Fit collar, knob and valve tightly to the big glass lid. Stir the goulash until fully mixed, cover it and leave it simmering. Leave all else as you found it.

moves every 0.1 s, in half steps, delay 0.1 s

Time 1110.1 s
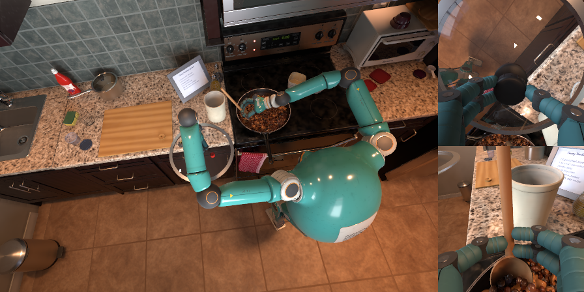C564 R509749421411546508509500600005t500487630i512509631m488509630e632697422 L457722356500600500431500573033t500525645i512476646m488475646e474698291

hold
R475506490501496502500
R454516485501494502500
R472536503500494500500
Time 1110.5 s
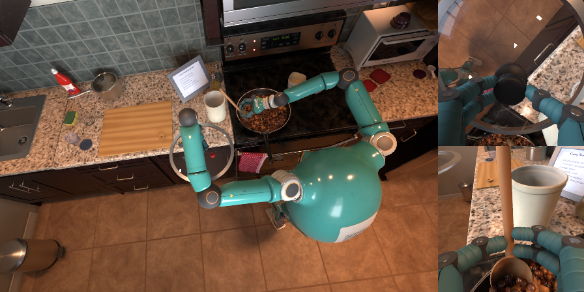C564 R505750420411545506507500600005t500487630i512509631m488509630e630698422 L458722356500600500431500573033t500525645i512476646m488475646e474698291

R511548535500494500500
R555536559501492502500
R586514570501492502500
R599502575498496501500
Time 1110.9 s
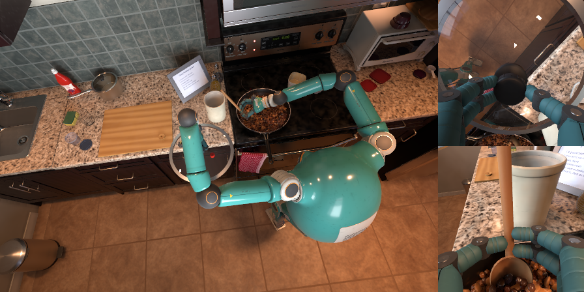C564 R511758428411545502502499600005t500487630i512509631m488509630e631703424 L457722356500600500431500573033t500525645i512476646m488475646e474698291

R597492571
R593466553500504500500
R591438532500508500500
R607430515499508498500
